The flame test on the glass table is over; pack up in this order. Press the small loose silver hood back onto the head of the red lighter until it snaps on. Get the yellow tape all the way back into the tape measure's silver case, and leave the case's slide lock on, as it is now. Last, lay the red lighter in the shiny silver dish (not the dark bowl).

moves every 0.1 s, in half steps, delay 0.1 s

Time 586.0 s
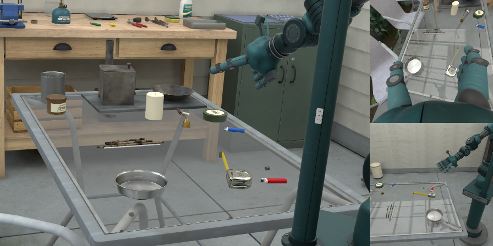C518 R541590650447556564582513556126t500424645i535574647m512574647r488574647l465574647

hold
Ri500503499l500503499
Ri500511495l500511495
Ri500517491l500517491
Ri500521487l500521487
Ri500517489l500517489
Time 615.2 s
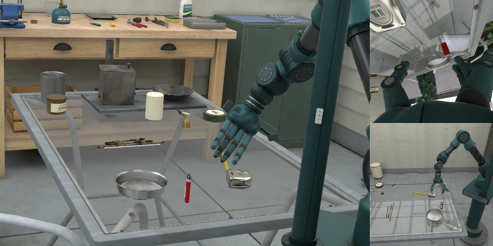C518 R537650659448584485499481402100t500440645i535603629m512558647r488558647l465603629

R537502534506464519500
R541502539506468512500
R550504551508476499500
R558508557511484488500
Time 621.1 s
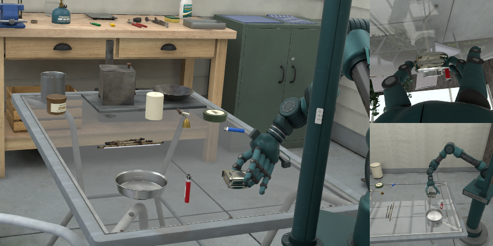C518 R555675680441575469537491408081t500449644i535585643m512546646r488551647l465584643

Rt500488500i500511493m500513500r500511500l500512492
Rt500491500i500517487r500507500l500513491
Ri500514489r500503500l500511492
Rr500499500l500507494
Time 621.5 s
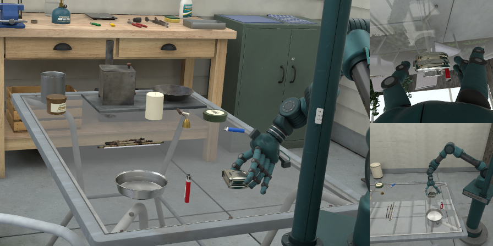C518 R555675680441575469537491408102t500440645i535591639m512559647r488561647l465595636

Rl500504496
Ri500506495l500502498
R498500499500508500500i500506495
R494500498500522500500
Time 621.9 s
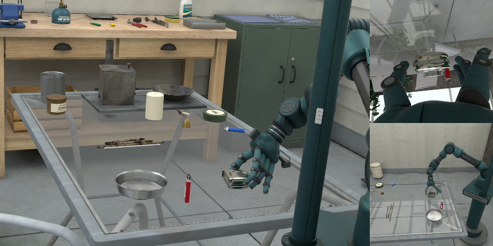C518 R555675680441575469537491408104t500438645i535597634m512560647r488560647l465601630

R491500496500532500500i500503497
R488500496500536500500
R486498495502538501500
R486500495502538501500i500503497
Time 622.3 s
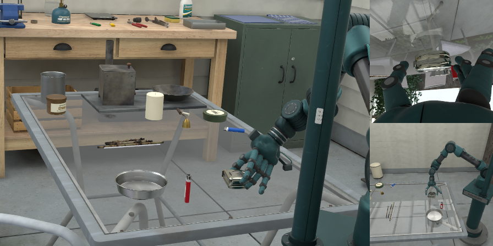C518 R553675679436574480520491402104t500438645i535601631m512560647r488560647l465602629

R488500493500538500500
R489500495500536500500
R491500496500528500500
R494500498501516498500
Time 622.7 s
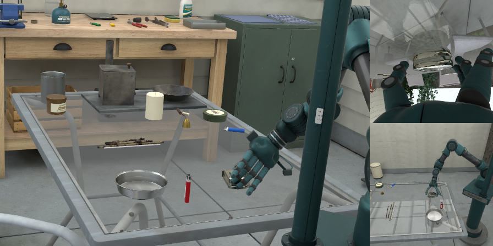C518 R551675678433574497495491400104t500438645i535600632m512560647r488560647l465602629

hold
hold
hold
Rt500501500i500503498m500499500
Rt500505500m500495500r500496500
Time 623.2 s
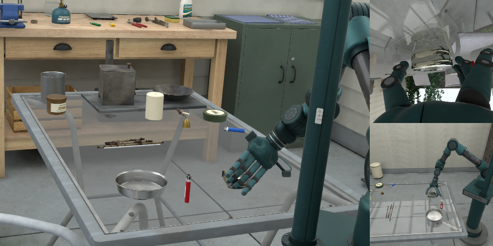C518 R550675678433575502488492401104t500438645i535600631m512560647r488560647l465602629

hold
Rm500495500
Rm500495500r500496500
Rt500502500m500495500r500496500
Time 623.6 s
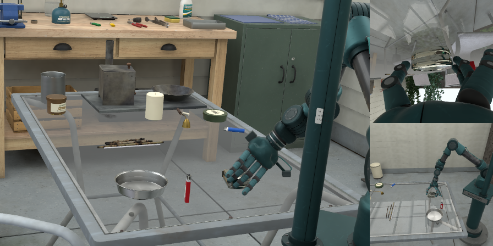C518 R550675678433575502488492401096t500442645i535602629m512554647r488556647l465602629

Rt500502500m500495500r500496500
Rt500503500m500495500r500496500
Rt500504500m500495500r500496500
Rt500504500m500495500r500496500
Rt500504500m500495500r500496500
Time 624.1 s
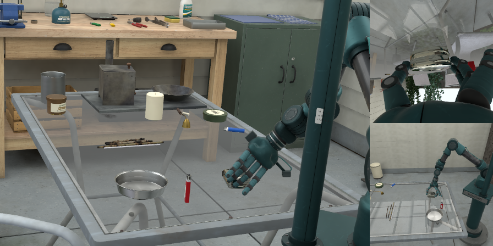C518 R550675678433575502488492401089t500444645i535603629m512549647r488552647l465602629

Rt500504500m500499500r500496500
Rt500499500m500501500r500496500
Rt500511500i500498502m500491500r500492500l500498502
Rt500523499i500494505m500481499r500483499l500494505
Rt500534496m500473497r500475498
Ri500494505l500494505
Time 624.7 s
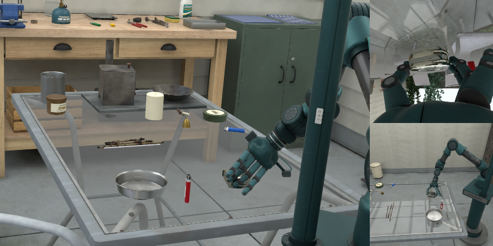C518 R550675678433575502488492401082t500447645i535601631m512546647r488548647l465600631

Rt500533495i500494505m500472496r500476497l500494505
Ri500493505l500493505
Ri500493505l500493505
Ri500493504r500475497l500494504
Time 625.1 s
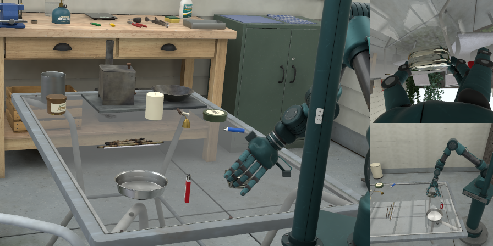C518 R550675678434575502488492401078t500449644i535594637m512545647r488546647l465593637

Ri500493504l500494504
hold
Ri500494503
Rt500517499i500498501m500485499r500487499l500500499
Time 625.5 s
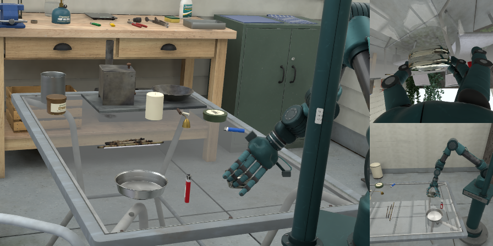C518 R550675678434575502488492401078t500449644i535585642m512546647r488546647l465586642

Rt500499500i500503499m500500501r500500501l500502499
Ri500503498m500501500r500501500
Rl500502499
Rt500500501i500501499m500500499r500500499
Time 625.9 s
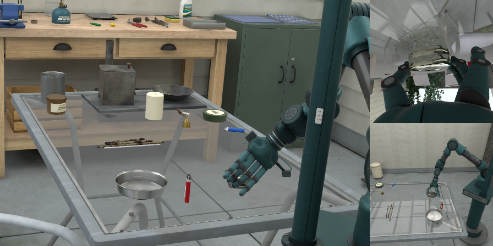C518 R550675678434575502488492401082t500447644i535586641m512547647r488547647l465588641

Rt500499500m500501500r500501500l500501499
Rt500496500i500502499m500505500r500505500l500502499
Rt500493500i500508495m500509500r500509500l500511492
Rt500490500i500511492m500511500r500511500l500510493
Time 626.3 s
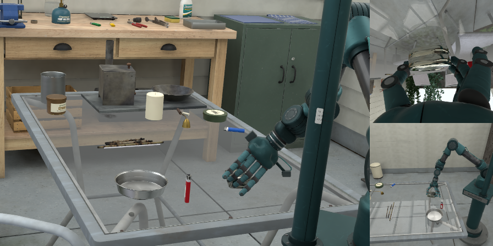C518 R550675678433575502488492401085t500446644i535587640m512549647r488549647l465585643

Rt500492500i500512491l500514489
Rt500495500i500509493
Rt500498500
hold
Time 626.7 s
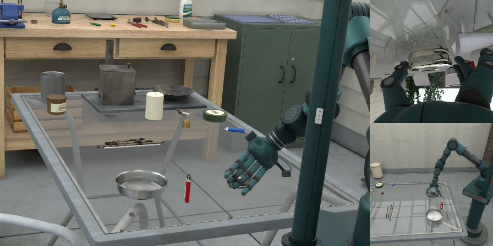C518 R550675678433575502488492401103t500439645i535599632m512559647r488560647l465595636

Ri500501499l500506495
R503488500l500506495
R508464499l500507494
R512444497l500503497
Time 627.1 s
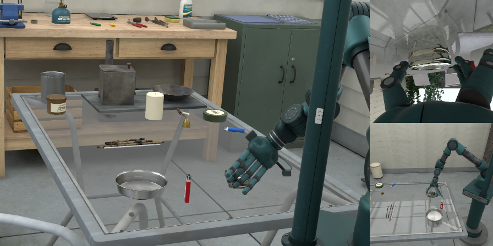C518 R550674678433575502488492401104t500438645i535602630m512560647r488560647l465600631

R516436495
R512448497
R507470498
hold
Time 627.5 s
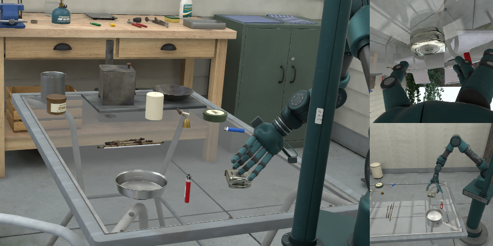C518 R553663678434575502488492401104t500438644i535602629m512560647r488560647l465602629

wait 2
Ri500499501m500501500r500501500l500499501
Rt500496500i500492506m500504500r500504500l500492506
Rt500491501i500482513m500508501r500509501l500482513
Rt500490501i500477515m500512500l500476515
Rt500490500i500479512m500510500r500508500l500479512
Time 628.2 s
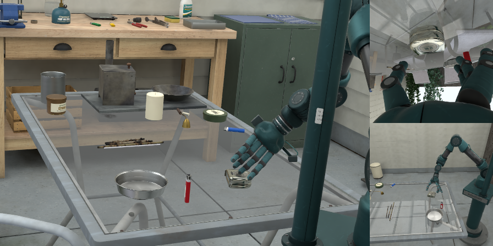C518 R553663677433575502488492401112t500434645i535595635m512564647r488564647l465595635

Rt500493499r500506499
hold
hold
hold
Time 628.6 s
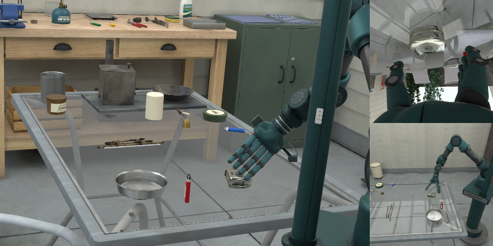C518 R553663677433575502488492401126t500425645i535575646m512574647r488573647l465575646

R495488494487508501500t500504500i500496500m500496500r500497500l500496500
R491478489473518500500t500508500i500492500m500493500r500493500l500492500
R487470483464524499500t500511500i500490500m500491500r500490500l500490500
R487472483462522497500t500511500i500490500m500490500r500490500l500490500
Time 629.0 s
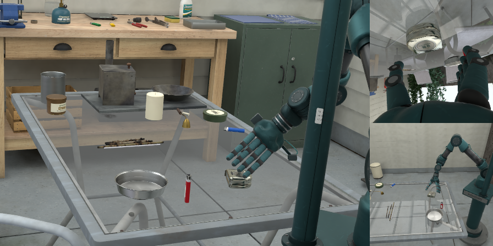C518 R552660676433575499483484403125t500428645i535570647m512570647r488570647l465570647

R487472483464522499500t500509500i500490500m500490500r500490500l500490500
R489474485464522499500t500508500i500490500m500490500r500489500l500489500
R487474483463524500500t500506499i500490499m500490499r500489499l500489499
R486476482463522500500t500506499i500490499m500490499r500489499l500489499
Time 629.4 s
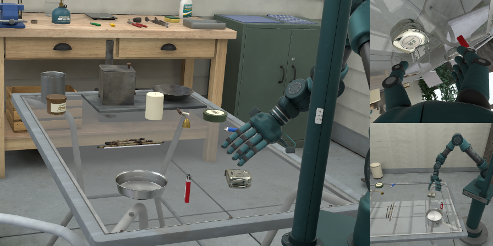C518 R550655673434574491468462413102t500438645i535558647m512558647r488557647l465558647

R485480479464522499500t500507500i500489500m500490500r500490500l500489500
R485484479462522497500t500508499i500489500m500489500r500489500l500489500
R487486481464522499500t500509499i500488500m500488500r500489500l500489500
R489490482464522499500t500510500i500488500m500488500r500488500l500488500
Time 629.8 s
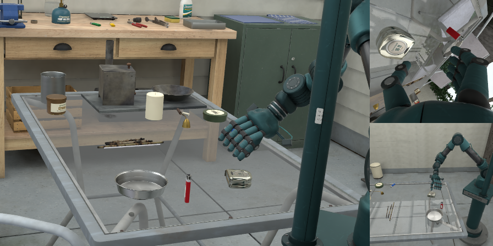C518 R547651669433572484455443431083t500444645i535545647m512546647r488545647l465545646

R487492483464522499500t500510500i500488500m500488500r500489500l500489500
R486496482461524499500t500511500i500495500m500495500r500495500l500495500
R487496481463522500500t500511500i500495500m500495500r500495500l500495500
R485498479463522500500t500510500m500497500
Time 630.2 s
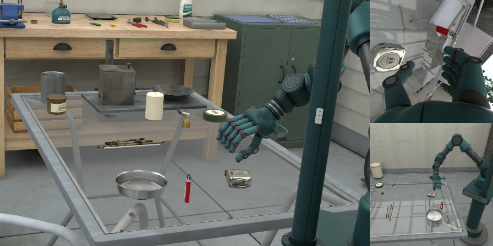C518 R545649665431568477445429455061t500453644i535533647m512533647r488533647l465533646

R487500481464522499500t500511500
R485502479464524499500t500503500i500498500m500498500r500498500
R486500478464522499500t500512498i500494499m500494499r500494499l500495499
R486500478464522499500t500502500i500499500m500499500r500500501l500500501
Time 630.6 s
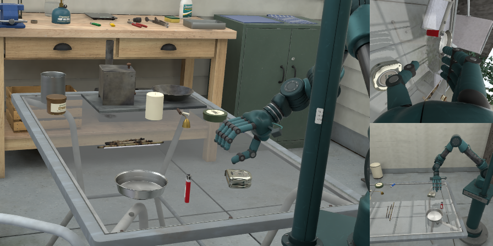C518 R542649661427563472440422483049t500463645i535530647m512530647r488530647l465530646

R486502478464522499500r500501500l500501500
R486502478463524500500t500501500i500503500m500502500
R486502478463524500500i500502500m500502500
R486500478464522499500
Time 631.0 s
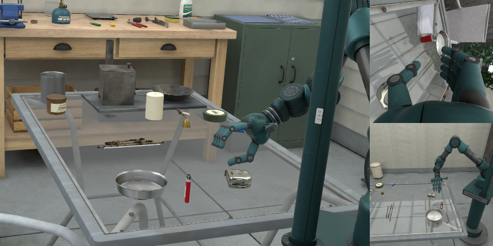C518 R539649657423556469438422511045t500466644i535529646m512529647r488529647l465530647

R486500478464522499500t500501500
R486502478464522499500
R485502479464522499500
R485500479464522499500
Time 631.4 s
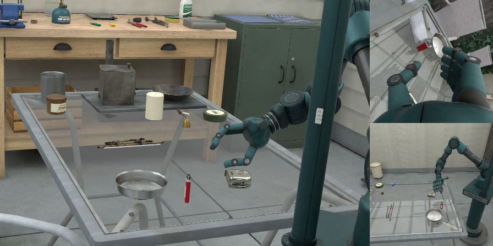C518 R536649652419549468441429539045t500467644i535530646m512530646r488530646l465530646

R486502478463524500500
R486502478463524500500
R488504479464524499500
R489504482464522499500
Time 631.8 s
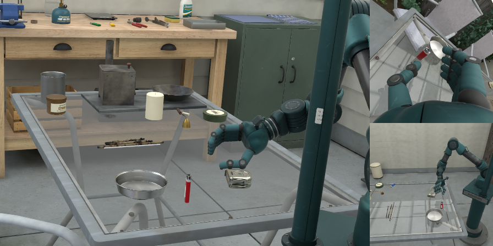C518 R534649648415542470449443564045t500467644i535530646m512530646r488530646l465530646

R490508483464522499500
R489512485464522499500
R489520485464522499500
R491528486464522499500
